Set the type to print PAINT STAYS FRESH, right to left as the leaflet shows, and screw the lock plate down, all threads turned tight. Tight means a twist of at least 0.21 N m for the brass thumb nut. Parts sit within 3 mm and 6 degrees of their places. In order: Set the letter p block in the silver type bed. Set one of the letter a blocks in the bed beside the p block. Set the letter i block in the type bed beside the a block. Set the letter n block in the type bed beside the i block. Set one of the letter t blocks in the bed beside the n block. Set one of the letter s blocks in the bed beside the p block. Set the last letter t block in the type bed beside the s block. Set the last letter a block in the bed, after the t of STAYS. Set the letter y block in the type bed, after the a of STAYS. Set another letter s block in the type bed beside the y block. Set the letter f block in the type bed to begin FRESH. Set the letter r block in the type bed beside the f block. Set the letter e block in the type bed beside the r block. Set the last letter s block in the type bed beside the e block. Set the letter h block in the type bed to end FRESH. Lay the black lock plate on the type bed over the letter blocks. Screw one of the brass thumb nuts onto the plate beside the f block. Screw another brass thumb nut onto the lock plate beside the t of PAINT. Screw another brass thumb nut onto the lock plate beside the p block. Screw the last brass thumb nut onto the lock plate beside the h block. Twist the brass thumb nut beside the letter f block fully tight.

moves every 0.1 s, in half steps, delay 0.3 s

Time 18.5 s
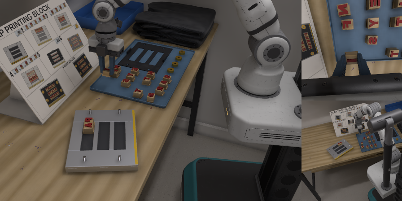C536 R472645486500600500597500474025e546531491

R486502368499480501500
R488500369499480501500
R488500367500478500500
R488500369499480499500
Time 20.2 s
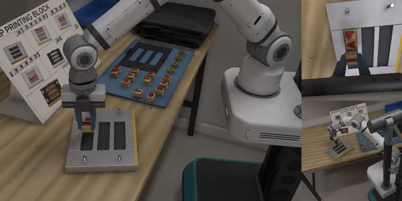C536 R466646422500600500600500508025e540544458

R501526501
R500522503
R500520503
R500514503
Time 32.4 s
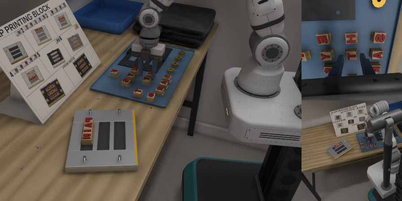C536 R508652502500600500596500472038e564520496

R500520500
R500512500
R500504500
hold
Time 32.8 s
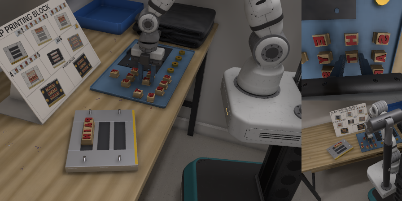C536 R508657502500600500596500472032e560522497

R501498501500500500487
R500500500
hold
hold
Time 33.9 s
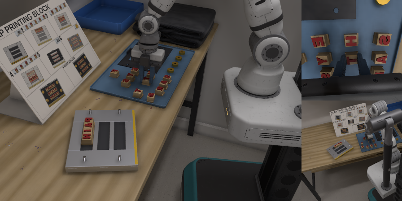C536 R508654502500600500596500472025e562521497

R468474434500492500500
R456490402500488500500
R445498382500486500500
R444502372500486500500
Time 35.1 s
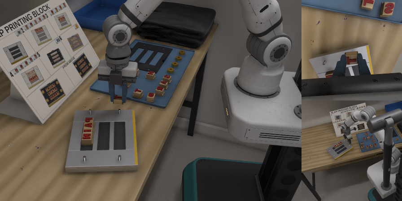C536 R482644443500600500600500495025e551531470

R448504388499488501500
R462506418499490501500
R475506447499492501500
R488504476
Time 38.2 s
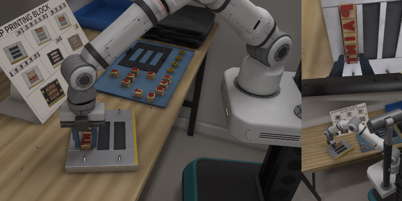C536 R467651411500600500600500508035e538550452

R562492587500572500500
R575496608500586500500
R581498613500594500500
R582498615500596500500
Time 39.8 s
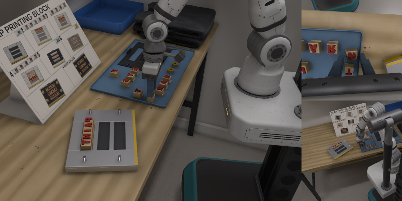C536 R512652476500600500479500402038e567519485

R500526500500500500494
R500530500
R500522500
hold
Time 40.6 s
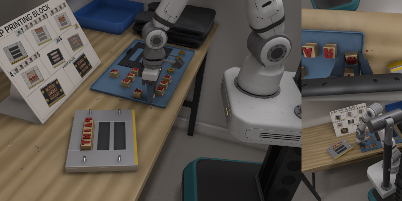C536 R512657476500600500479500402032e562521484

R500500500500500500500
hold
hold
hold
R500482500
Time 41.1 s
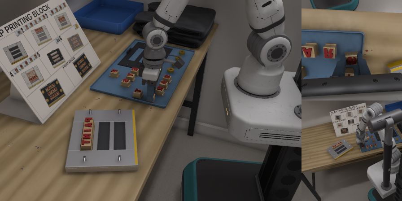C536 R512657476500600500479500402025e562521484

R500464500
R497446497500502500500
R492442491500508500500
R473454471500526500500
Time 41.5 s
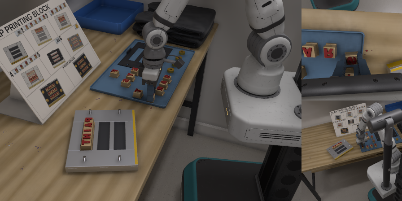C536 R512655476500600500479500402025e565520485

R452474449500548500500
R432494424500570500500
R417500408500584500500
R412502399500590500500
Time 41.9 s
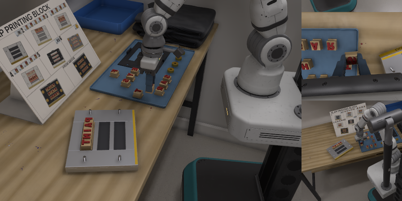C536 R507645470500600500462500407025e568518483

R410502400499590501500
R414504405499588501500
R421504412499582501500
R440506433499562501500
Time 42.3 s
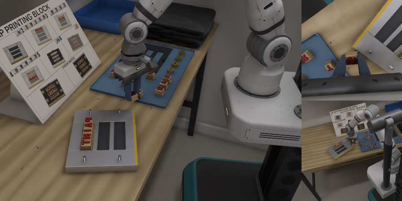C536 R492645453501600501420501440025e556526474

R463504458499540501500
R485502481499518501500
R495500494
hold
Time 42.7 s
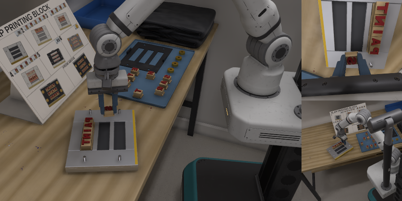C536 R478646437501600500401501486025e547535466

R500498503500500500500
R501502501
R501510501
R503518500500502500500
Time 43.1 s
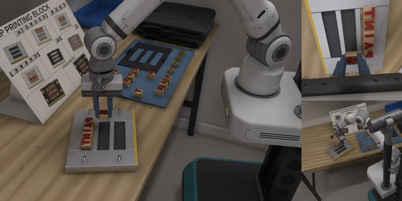C536 R477646435500600500400500491025e547535466

R501522501
R500524500
R500524503
R500520503
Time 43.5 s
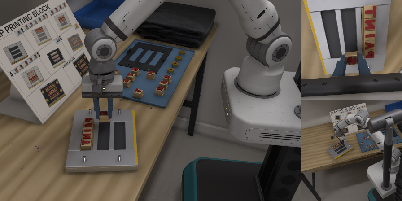C536 R477648435500600500400500492025e546536465

R500514503
R500510500
R500506500
hold
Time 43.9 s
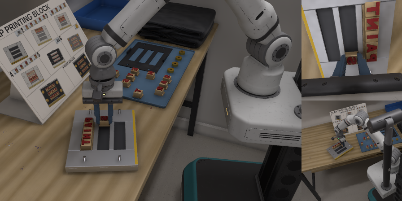C536 R477653436500600500400500492025e544538465

hold
R501500501500500500510
hold
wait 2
R500500500
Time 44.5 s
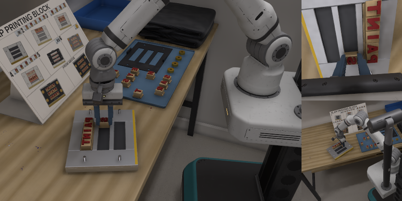C536 R477654436500600500400500492025e544538465

hold
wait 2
R500486500
R501470501
R509464516500504500500
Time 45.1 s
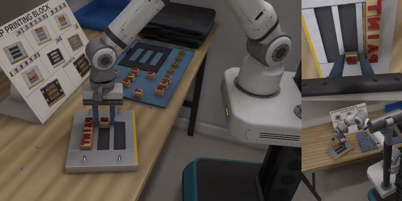C536 R477654436500600500400500492035e544538464

R520470536500510500503
R537484569500518500500
R553492598500526500500
R565498620500532500500
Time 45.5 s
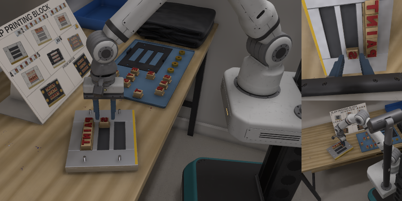C536 R479648439500600500400500495035e547534467

R568500626500536500500
R568508623501534499500
R562516614501532499500
R546522585501524499500
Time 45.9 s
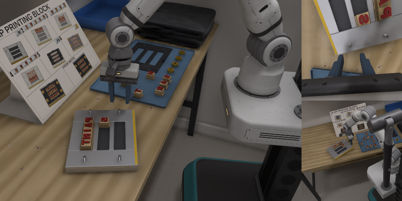C536 R492647465500600499402500520038e556525479

R531522553501514499500
R515514525501506499500
hold
hold
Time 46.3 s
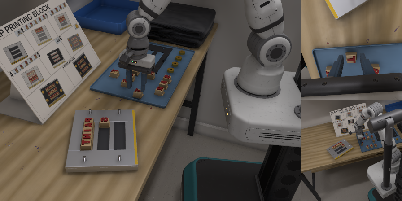C536 R501652481500600499406500534038e560522487

hold
R500514500
R500526500500502500494
R500528500
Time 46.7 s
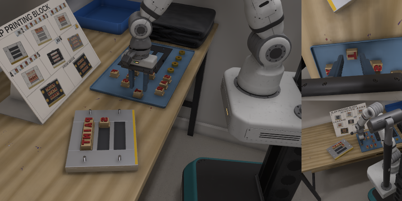C536 R501652481500600500406500534038e560522487

R500520500
R500510500
hold
hold
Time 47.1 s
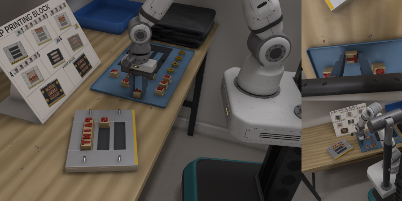C536 R501657481501600500406501535032e556524487

R500500500500500500487
hold
hold
hold
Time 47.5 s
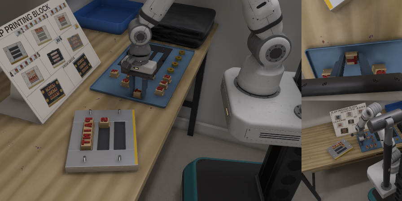C536 R501657481500600500406501535025e556525487

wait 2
R500484500
R500464500
R499446496500498500500
R495442488500496500500
R482456463500490500500
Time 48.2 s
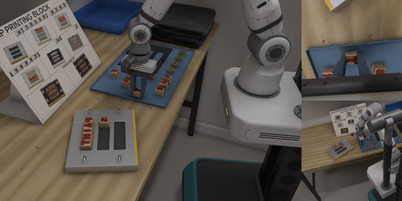C536 R501653481500600500406500535025e558523487

R467476432500484500500
R454492401500476500500
R445498382500472500500
R441500372499470501500
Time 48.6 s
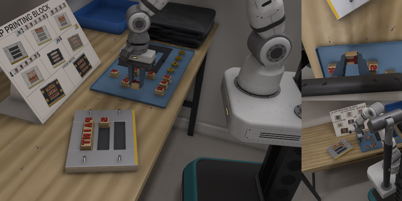C536 R497645474500600500404500529025e562521484

R441502372499468501500
R444504378499470501500
R448504388500472500500
R461506414500478500500
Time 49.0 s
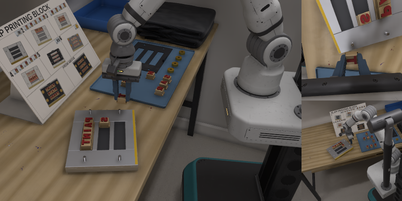C536 R485645446500600500400500505025e554528473

R475504447497486500500
R490502477
R496500493
hold
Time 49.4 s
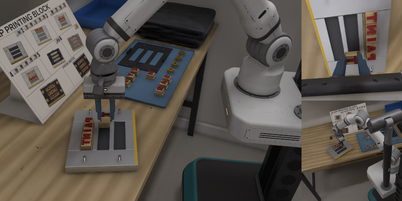C536 R478646430500600500400500492025e547536463

hold
R501508501
R501518501
R501524501
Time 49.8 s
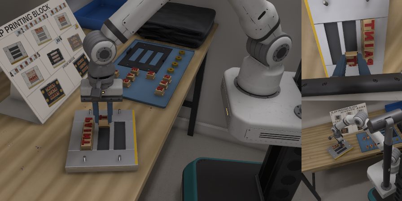C536 R477646429500600499400500492025e547536463

R500524503
R500522503
R500520503
R499514501
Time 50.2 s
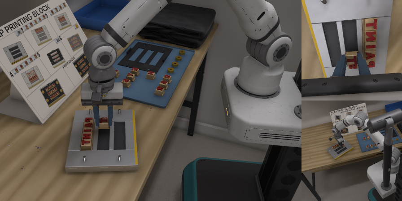C536 R477650430500600499400500492025e545538462

R499510501
hold
hold
R501500501500500500510
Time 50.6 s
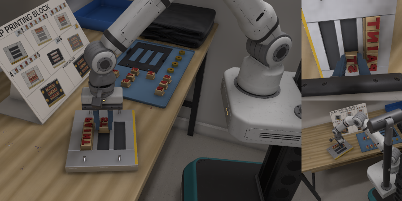C536 R477653430500600499400500492025e544539462

hold
hold
hold
hold
hold
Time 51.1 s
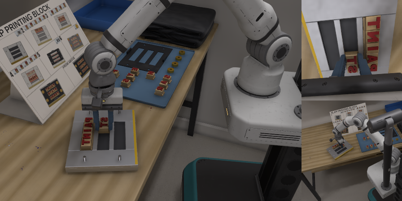C536 R477654430500600499400500492035e544539462

R500486500
R501472501
R511466515500502500500
R524472532500506500503
R546482564500512500500
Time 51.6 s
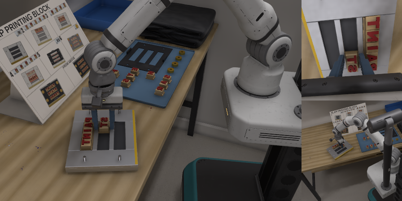C536 R477651430500600499400500492035e545538462

R565492590500516500500
R577498609501520499500
R583498616501522499500
R585498618500522500500
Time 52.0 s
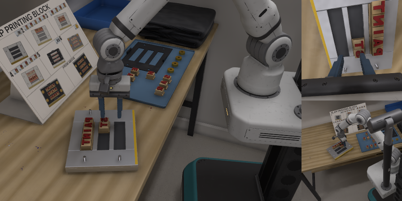C536 R486647442500600499400500499038e552530469

R586498619500522500500
R585498621501522499500
R583500619501522499500
R581508613503520500500
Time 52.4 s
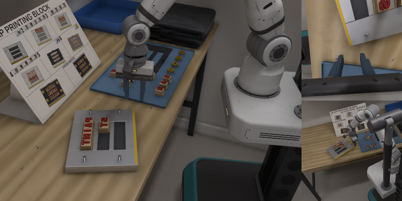C536 R505647470500600499401500517038e564521481

R575518605503518500500
R557522579501514499500
R535522552501510499500
R515514525
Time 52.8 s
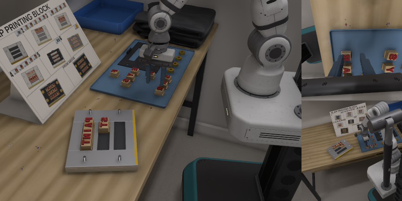C536 R519649490500600499404500529038e574516491

hold
hold
R500500500
R500502500
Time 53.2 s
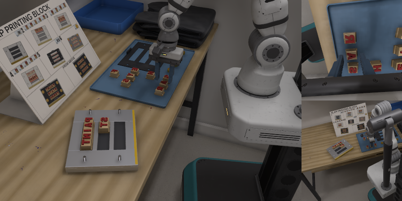C536 R524652497500600500406500533038e574516494

R500514500
R501524499500500500494
R501528499
R500522500
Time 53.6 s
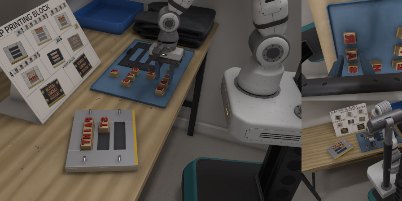C536 R524653497500600500406500533038e573516494

hold
hold
hold
R500500500500500500487
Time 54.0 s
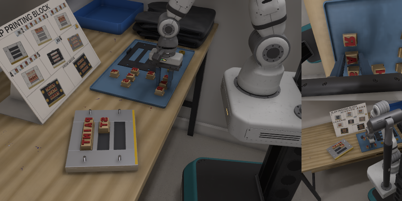C536 R524657497500600500406500533032e569518494

hold
hold
hold
hold
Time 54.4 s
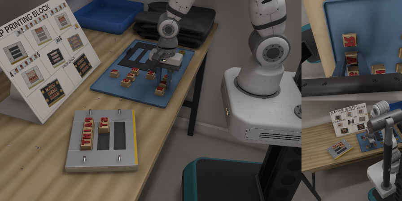C536 R524657497500600500406500533025e569518494

hold
R500484500
R500464500
R499446496
R493442487500498500500
R477456464500494500500
R458476438500490500500
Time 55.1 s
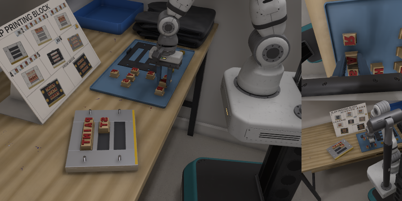C536 R524651496500600500406500533025e575516494

R441492410499484499500
R429498391499482499500
R425500381499480501500
R422502378499480501500
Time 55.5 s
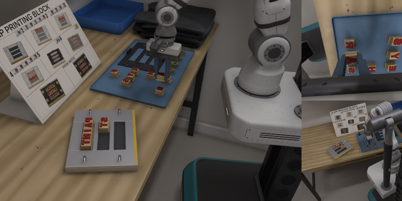C536 R516645485500600500404500527025e575515489

R422502378499480501500
R421502380499480501500
R422500381499480501500
R422500381497480500500
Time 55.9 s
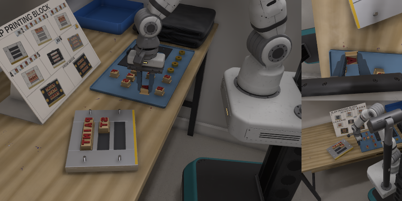C536 R503645463500600501401500515025e564521478

R426504385497480500500
R432506394499482501500
R451506420499488501500
R467506449499492501500
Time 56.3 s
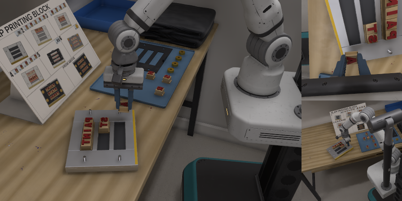C536 R485645435501600500400501498025e552531466

R485502478
hold
R500498500
hold
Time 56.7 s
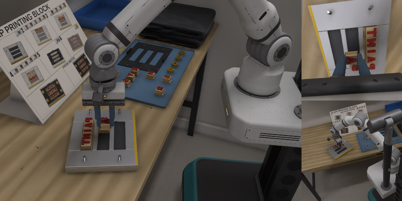C536 R478646424500600500400500492025e547537460

hold
R500500500
R500504500
R500512500
